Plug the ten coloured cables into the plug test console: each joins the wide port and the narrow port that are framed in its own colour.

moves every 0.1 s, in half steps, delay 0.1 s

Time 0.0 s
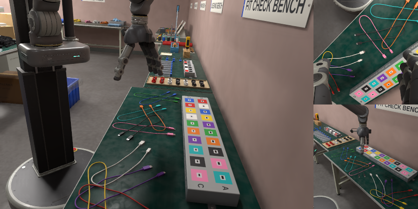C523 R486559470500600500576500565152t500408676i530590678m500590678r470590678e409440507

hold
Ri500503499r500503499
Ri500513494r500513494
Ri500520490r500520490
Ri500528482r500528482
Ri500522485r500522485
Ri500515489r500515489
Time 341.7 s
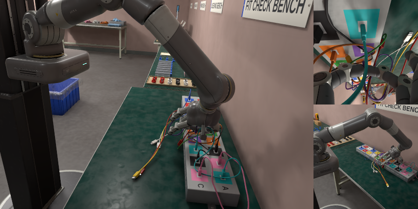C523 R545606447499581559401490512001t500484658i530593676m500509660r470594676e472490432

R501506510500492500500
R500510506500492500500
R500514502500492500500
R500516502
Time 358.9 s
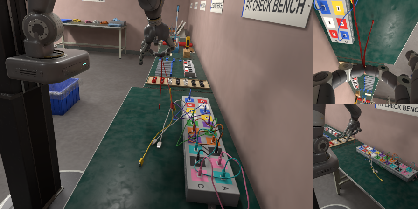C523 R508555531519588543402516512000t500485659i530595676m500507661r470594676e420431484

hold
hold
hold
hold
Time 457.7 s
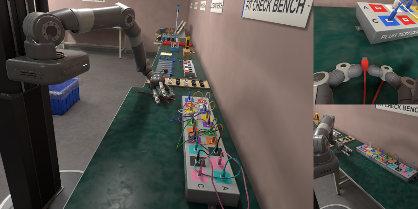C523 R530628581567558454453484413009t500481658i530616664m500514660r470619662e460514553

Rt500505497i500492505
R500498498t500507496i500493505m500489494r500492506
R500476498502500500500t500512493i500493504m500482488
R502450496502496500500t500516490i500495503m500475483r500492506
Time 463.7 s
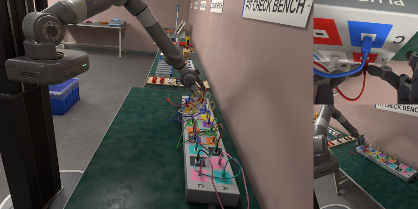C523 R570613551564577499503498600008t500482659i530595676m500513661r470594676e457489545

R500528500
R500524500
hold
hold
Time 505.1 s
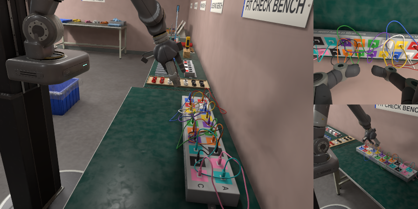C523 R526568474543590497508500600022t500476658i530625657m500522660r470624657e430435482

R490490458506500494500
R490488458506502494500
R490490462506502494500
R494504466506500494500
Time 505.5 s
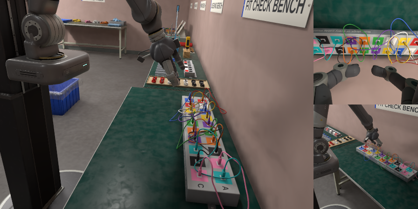C523 R524566465547588500509495600022t500476658i530625657m500522660r470624657e424434475

R500516468504500496500
R502522468504500496500e512510461
R502520470504500494500
R500520470504500494500
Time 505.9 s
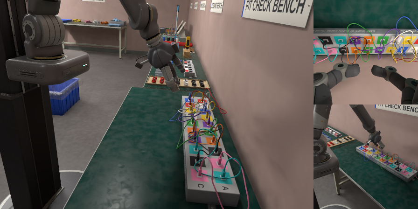C523 R524570457551586503508491599022t500476658i530625657m500522660r470624657e425435464

R502520468504500496500
R510530469506500496500
R525554473504500496500
R537572472504500496500
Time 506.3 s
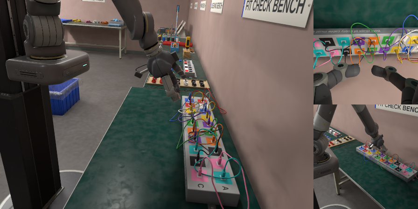C523 R527577450553584506508488599022t500476658i530625657m500522660r470624657e429442447

R547584483504500496500
R552592493
R546584500
R534568504
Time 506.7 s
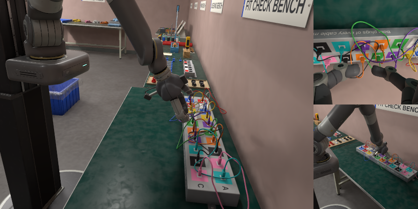C523 R537597448554584508508486599022t500476658i530625657m500522660r470624657e443459429

R518540503
R506514502
hold
hold
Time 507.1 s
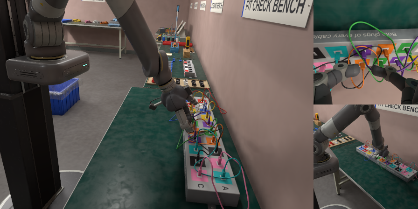C523 R540602448555583507508486599022t500476658i530625657m500522660r470624657e446464427

hold
hold
R500500502
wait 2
R508516502t500502499m500499500
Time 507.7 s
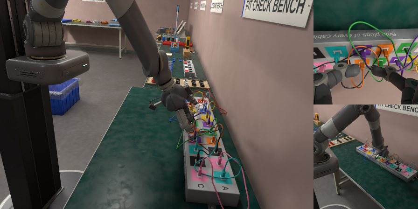C523 R540602449555583507508486599022t500476658i530625657m500522660r470624657e447464427

R518532501m500497499r500499501
R522538501t500505497i500497503m500492496r500495504
R518534501t500501499i500499500m500497499r500500501
R514524501502500498500t500505498i500497502m500493497r500496504
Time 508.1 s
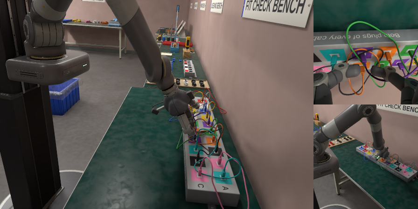C523 R543608449555583507508486599015t500479657i530624658m500517658r470622659e452471425

R510516499t500499502i500502498m500503503r500503497
R506508498
Ri500508493
Ri500505496r500505496
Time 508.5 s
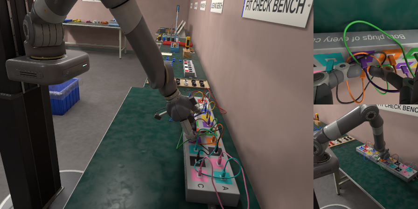C523 R545612449555583508508485599014t500480657i530620661m500517659r470621660e453474423

Rt500505500m500496500r500505496
Rt500506500m500495500
Rm500495500
Rt500500499m500495500
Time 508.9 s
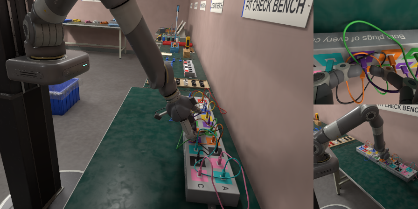C523 R545612449555583508508485599010t500482658i530625657m500515660r470624658e453474423

Rt500499499m500495500
Rm500495500
R500500502m500495500
Rt500505497i500499501m500493496r500499500
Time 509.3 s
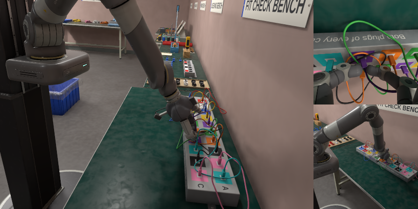C523 R545611449555583508508485599007t500481658i530625657m500511661r470625657e453474423

Rt500514492i500495504m500481487r500496503
Rt500522487i500493506m500470477r500493506
R500500498t500524485i500493506m500467473r500492506
R500500498i500492506r500492506
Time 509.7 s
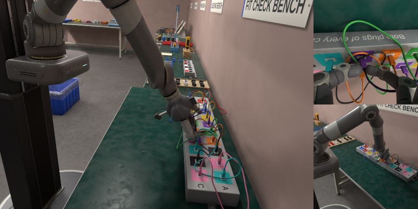C523 R545611449555583508508485599006t500481658i530620661m500510661r470620661e453474423

R500502496t500524484i500492506m500466472r500492506
R500502494i500492506r500492505
R500504492t500524483i500492505r500492505
R500506496t500524483i500492505m500465472r500492505
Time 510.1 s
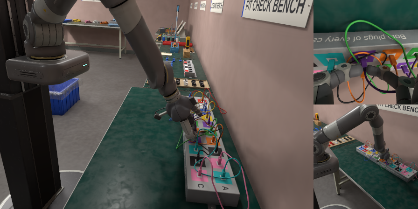C523 R545611448555583508508485599005t500482659i530612667m500510661r470612667e453474423

R500510502t500524483i500493504r500492505
R500518502i500493504r500492505
R500526502i500494503r500491504
R500528502
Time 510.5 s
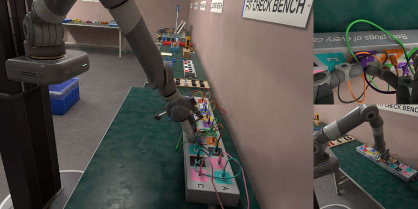C523 R545611448556583508507486599005t500483659i530603673m500511660r470602673e453474422

R500532502i500496502m500465473r500495502
Rt500524484i500496502r500497502
hold
R500522500
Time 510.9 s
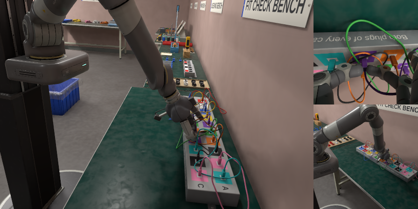C523 R545612448556582507507486599005t500483658i530599675m500511660r470597675e453475422

R500514500
R500512500
hold
hold
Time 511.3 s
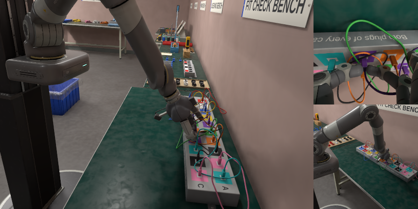C523 R545612448555583508507486599005t500483659i530597676m500511661r470596676e453474423

R500508500t500522486i500501499m500468476r500502499
R500504500t500511493i500512493m500483488r500513493
R500502500t500498498i500517490m500503497r500523486
R498498500t500493500i500516490m500511499r500521486
R490482495t500492500i500516489m500513500r500515489
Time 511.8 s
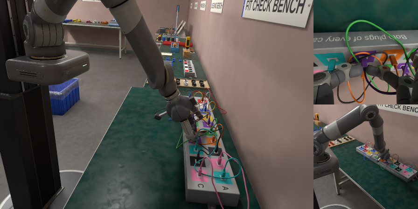C523 R545612448555583508507486599006t500482658i530609669m500512659r470612667e453474423

R477464487t500494500i500513490r500510492
R466452472i500510492m500504501
R462446454
R456442434m500499500
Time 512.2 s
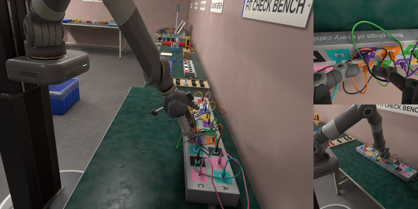C523 R541605445555583508508485599023t500476658i530623659m500523660r470624658e447467423

R454438428t500500501
R449426451
R445414481t500501500
R446412499
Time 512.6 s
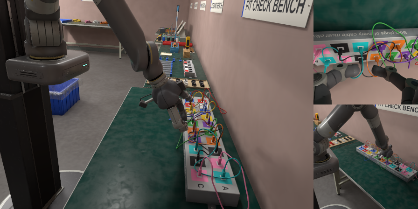C523 R530590431556583508508485599023t500476658i530625657m500522660r470625657e430455424

R452420503e439438565
R462438502e453452559
R474454503e464470540
R488476503e479486521
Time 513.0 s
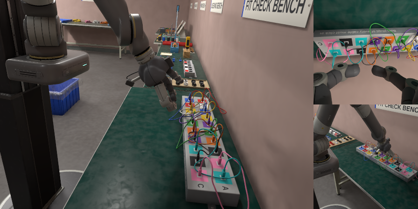C523 R519572431556583508508485599023t500476658i530625657m500522660r470625657e416442437

R498494500e494498506
hold
R500500500
R498496502
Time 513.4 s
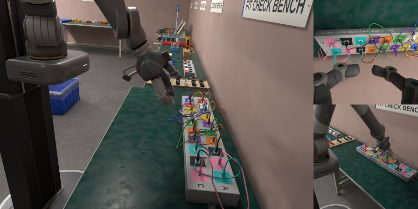C523 R518569431555583508508485599023t500476658i530625657m500522660r470625657e413440440

R499476512
R499456528
R501456564496500500500
R505468598
